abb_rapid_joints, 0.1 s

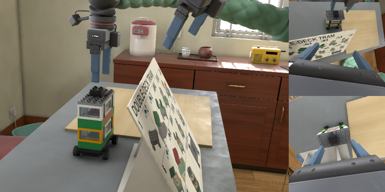R joints 105 2 -102 55 -73 88 70, 957 144 220, 2 -1 -100, -33 -94 0, 85. L joints 96 60 -72 103 105 -83 6, 789 306 349, 26 -43 -87, -67 -73 16, 110. Torso joints 603. Base. Camera 996 1032 440, -17 -94 -30, -99 16 5
T_ROB_R: MoveAbsJ [104.5,2.1,-101.7,54.6,-73.2,88.5,70.3], vmax, fine, tool0;
T_ROB_R: g_MoveTo 84.7;
T_ROB_L: MoveAbsJ [96.1,59.6,-71.8,102.9,104.8,-82.7,6.1], vmax, fine, tool0;
T_ROB_L: g_MoveTo 110.0;
Set_torso [603.4];
Set_base [0.0,0.0,0.0];

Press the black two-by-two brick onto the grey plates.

T_ROB_R: MoveAbsJ [106.1,7.0,-101.5,63.2,-73.0,88.2,73.8], vmax, fine, tool0;
T_ROB_R: g_MoveTo 109.7;
T_ROB_L: MoveAbsJ [96.1,59.5,-71.8,102.9,104.8,-82.7,6.1], vmax, fine, tool0;
